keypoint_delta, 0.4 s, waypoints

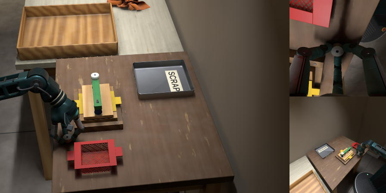R -244 1041 1029, 0 100 0, -99 0 15, 24, tips 0 -23 153, 18 10 152, -15 9 152. Base. Camera 1061, 1 64 77, 100 -2 0

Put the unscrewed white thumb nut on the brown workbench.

R500502500486500502515500498t500504499i494497498m503498499 B500500500
